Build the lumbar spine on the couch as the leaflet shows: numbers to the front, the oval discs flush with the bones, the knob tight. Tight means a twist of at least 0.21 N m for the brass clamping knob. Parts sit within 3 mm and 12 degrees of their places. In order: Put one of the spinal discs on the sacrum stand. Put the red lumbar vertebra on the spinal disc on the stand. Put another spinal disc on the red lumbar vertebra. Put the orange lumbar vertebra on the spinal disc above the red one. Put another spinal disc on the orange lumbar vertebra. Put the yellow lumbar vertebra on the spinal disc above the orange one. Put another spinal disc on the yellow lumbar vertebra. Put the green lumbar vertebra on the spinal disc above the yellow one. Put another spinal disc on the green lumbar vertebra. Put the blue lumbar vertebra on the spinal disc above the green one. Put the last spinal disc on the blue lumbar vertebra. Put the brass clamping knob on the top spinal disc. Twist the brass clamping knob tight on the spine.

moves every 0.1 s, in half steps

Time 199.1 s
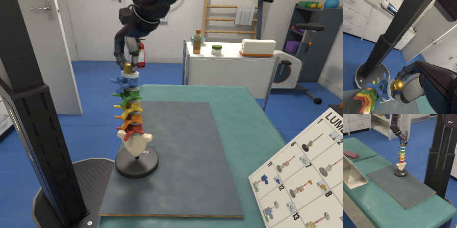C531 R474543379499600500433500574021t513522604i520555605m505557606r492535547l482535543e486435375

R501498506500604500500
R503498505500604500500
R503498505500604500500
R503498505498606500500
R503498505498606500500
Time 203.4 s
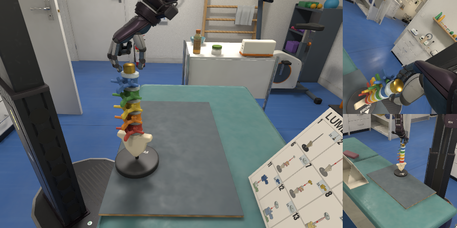C531 R475543380500600500407500464039t513514605i520565605m506564605r492534555l482533550e494434385

R498498502500394502500
R498500502500394502500
R500500502500404500500
R500500502500418498500
R500500502500442498500
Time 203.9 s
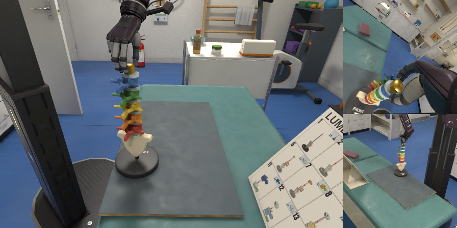C531 R474543380499600500467499406039t512514605i520565605m506564605r492534555l482533550e497438390

R500500502500472498500
hold
hold
Rt500506500i500495500m500496500
hold
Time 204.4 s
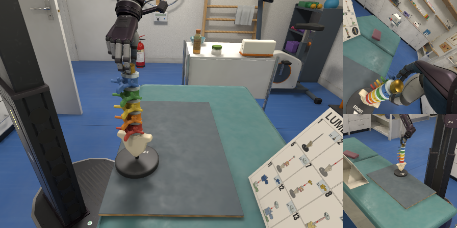C531 R475543380500600500479500402037t513515605i520564605m506564605r492534555l482533550e497439389

Rt500506500i500495500m500495500
Rt500505500i500495500m500496500
Rt500505500i500495500m500496500
Rt500503500i500495500m499500500
Rt500504499i500499500m500499500
Rt501511497i500496499m500495499r500500498l501500499
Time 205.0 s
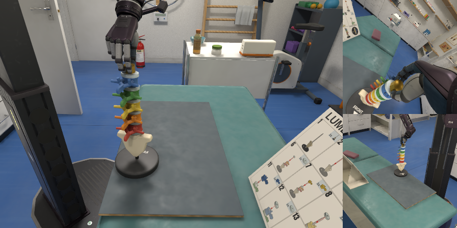C531 R475543380500600500479500402025t513521605i520558606m505559605r492534555l482533550e497439389

Rt501514496i499495498m500493498l501500498
Rt501511497m500495498r500500497
Rt501512497m500494498l500500498
Rr500500498l500500498
Rr500500498
Rr500500498l500500498
R498500502500514500500
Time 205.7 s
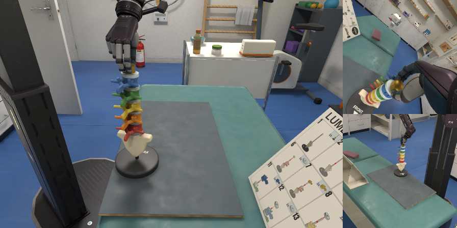C531 R475543380500600500478500402023t512522605i520557605m506558605r492534551l482533546e497439389

R498500502500540500500r499500498l500501498e504486511
R498498500500568502500
R498498502500588500500
R498500502498600500500t501514496i499494499m499494498r500501498l500501499
R498500502500604500500t502515495i499493498m499493497
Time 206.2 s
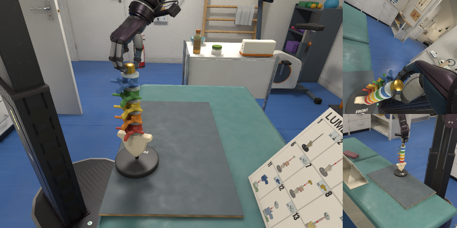C531 R475543379499600499421499439023t512522604i520557605m505558605r491534548l482535544e497435390

R498498502500604500500t502517495i499492498m499492497l500501499
R497498504500604498500r500501499
R497498504500606500500
R497500506500606500500m500491497r500501499
R497500506500604500500
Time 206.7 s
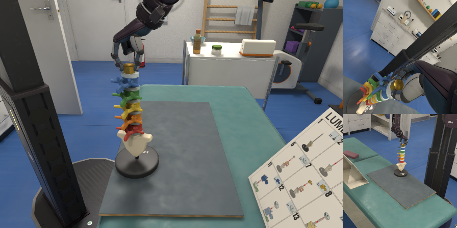C531 R474543379500600500404500528022t513523604i520557605m505558605r492536547l482535543e490434380

R499498506500606500500
R499498506500604500500
R499498506500604500500
R499498506500604500500
R501498504500604500500
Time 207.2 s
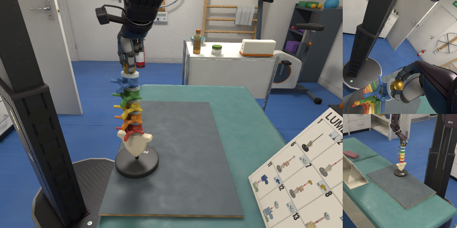C531 R474543379499600500465499594022t513522604i520557605m505558605r492536547l482535543e485435373

R501498504498604500500
R501498504498604498500
R501498504498604498500
R503498505500606500500
R504498503500596500500
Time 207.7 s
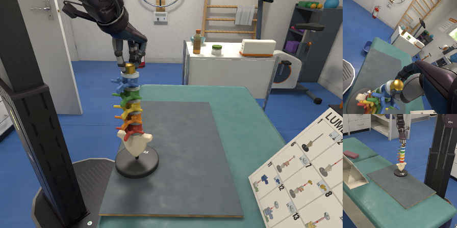C531 R474543380499600501554500584022t514522604i520557605m505557605r492536547l482535543e481437369

R502498502498582500500
R502498502498558500500t499517495m500493497
R502500502498528500500
Rt499514496i499494499m500494498
R502498500t499516495i499493498m500493497
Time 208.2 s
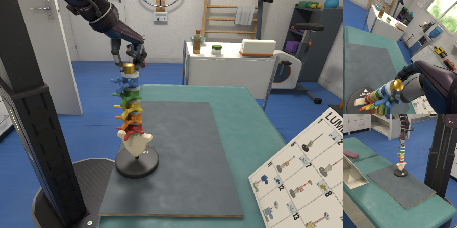C531 R474543380500600500579500561022t513522604i520557605m505558605r492536547l482535543e481439369

Rt500517495
Rt500513496i499494498m500494498
Rt500504499i500498500m500498500
Rt500499500i500501500m500501500
Rt500497500i500503500m500503500
Rt499495500i500505500m500505500
Rt499493500i499507500m500506500r500499503l501498502
R499500504500500500500i500505500m500504500l500499502
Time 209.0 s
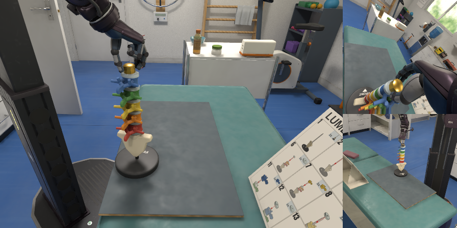C531 R475543379500600500579500561033t513516605i520562605m505563605r492536547l482535543e481438369

Rt500497500r500499506l500499503
Rr500499503
hold
R499500504500496500500r500500502l501498503
R499500504500472500500r500500503
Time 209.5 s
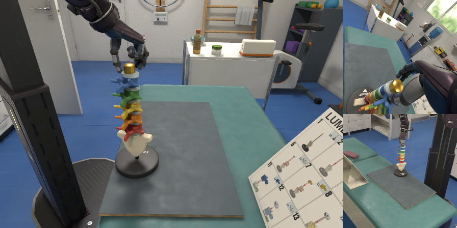C531 R474543379500600500579500562039t513513605i520565605m505565605r492534552l482533547e481438369

R500498502500446500500r500500502
R500498502500422500500r500500502l500500501
R500500502500406500500
R500500502500398500500
R500498502500394502500l500501501
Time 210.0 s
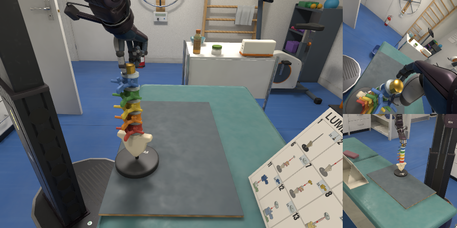C531 R474544380500600500520500598039t513513605i520565605m505565605r492534555l482532549e482436370

R500498502500396502500
R500498502500396502500
R497500504500396500500
R497500504500396500500
R499500504500396502500
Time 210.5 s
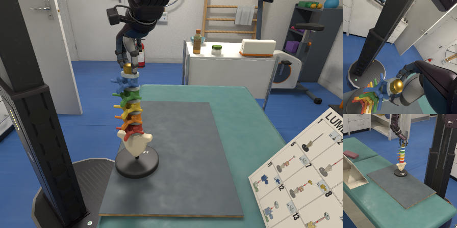C531 R474543379500600500434500575039t513513605i520565605m505565605r492534556l482533550e486435375

R499498504500394502500
R497498504500396502500
R498498502500396500500
R498498502500396500500
R499498504500394500500
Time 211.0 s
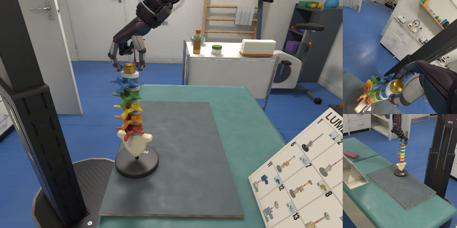C531 R474543379500600500400500491039t513513605i520565605m505565605r492534556l482533550e492434382

R499498504498396500500
R498500502498396500500
R498500502500396502500e518514526
R498500502500398502500
R502500502500410498500
